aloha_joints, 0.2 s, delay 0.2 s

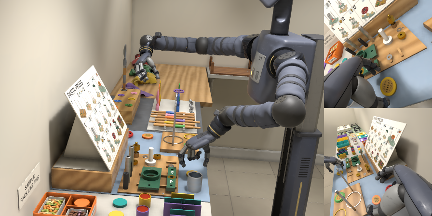R joints 73 56 -69 80 129 -71 -12, 540 -213 1060, -46 51 -73, 74 67 0, 62, tips 15 8 124, 24 85 125, 6 86 125, -10 40 66, -22 39 60. L joints 64 71 -104 136 14 -65 89, 391 245 853, 1 0 -100, -100 0 -1, 66, tips 15 -7 124, 24 -87 125, 6 -87 125, -10 -40 66, -21 -39 60. Torso joints 721. Base. Camera 651 1634 1521, -9 -95 -31, -100 7 6
[1.119, 1.233, -1.823, 2.374, 0.249, -1.127, 1.545, 0.68, 0.015, -0.007, 0.124, 0.024, -0.087, 0.125, 0.006, -0.087, 0.125, -0.010, -0.040, 0.066, -0.021, -0.039, 0.060, 1.278, 0.975, -1.212, 1.394, 2.259, -1.236, -0.210, 0.65, 0.015, 0.008, 0.124, 0.024, 0.085, 0.125, 0.006, 0.086, 0.125, -0.010, 0.040, 0.066, -0.022, 0.039, 0.060, 0.721, 0.000, 0.000, 0.000]

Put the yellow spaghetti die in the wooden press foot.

[1.112, 1.229, -1.824, 2.367, 0.241, -1.124, 1.549, 0.69, 0.015, -0.007, 0.124, 0.024, -0.088, 0.125, 0.006, -0.088, 0.125, -0.010, -0.040, 0.067, -0.021, -0.039, 0.060, 1.276, 0.972, -1.213, 1.388, 2.254, -1.235, -0.215, 0.65, 0.015, 0.008, 0.124, 0.024, 0.085, 0.125, 0.006, 0.086, 0.125, -0.010, 0.040, 0.066, -0.021, 0.039, 0.060, 0.721, 0.000, 0.000, 0.000]
